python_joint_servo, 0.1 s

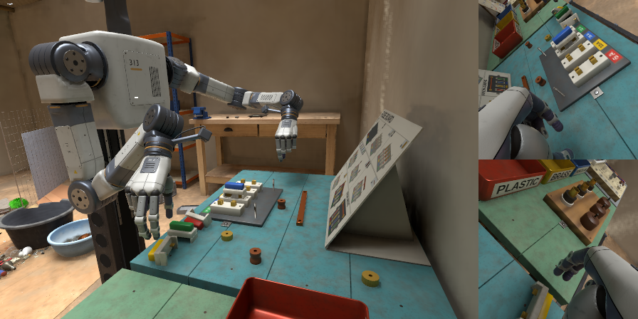R joints -1 -2 -5 132 -43 -115 56, 380 -294 881, 0 0 -100, 26 -97 0, 71, tips 15 3 125, 23 88 126, 6 90 125, -10 40 66, -22 39 59. L joints 52 56 -59 92 102 -70 -64, 509 243 897, 0 0 -100, -3 100 0, 13, tips 15 -27 125, 15 -67 125, 6 -43 74, -10 -40 66, -21 -39 60. Torso joints 724. Base. Camera 734 -684 1138, -38 89 -25, 92 38 -5
right.servo_j([-0.022, -0.027, -0.087, 2.295, -0.746, -2.012, 0.969])
right.gripper.move(0.071)
right.move_thumb(0.015, 0.003, 0.125)
right.move_index(0.023, 0.088, 0.126)
right.move_middle(0.006, 0.090, 0.125)
right.move_ring(-0.010, 0.040, 0.066)
right.move_little(-0.022, 0.039, 0.059)
left.servo_j([0.906, 0.975, -1.033, 1.611, 1.786, -1.223, -1.111])
left.gripper.move(0.013)
left.move_thumb(0.015, -0.027, 0.125)
left.move_index(0.015, -0.067, 0.125)
left.move_middle(0.006, -0.043, 0.074)
left.move_ring(-0.010, -0.040, 0.066)
left.move_little(-0.021, -0.039, 0.060)
torso.move(0.724)
base.move(0.000, 0.000, 0.000)

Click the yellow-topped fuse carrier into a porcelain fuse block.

right.servo_j([-0.052, -0.019, -0.088, 2.268, -0.723, -1.973, 1.015])
right.gripper.move(0.066)
right.move_thumb(0.015, 0.005, 0.125)
right.move_middle(0.006, 0.089, 0.125)
right.move_little(-0.021, 0.039, 0.059)
left.move_index(0.015, -0.066, 0.125)
left.move_middle(0.006, -0.043, 0.073)
left.move_ring(-0.010, -0.040, 0.065)
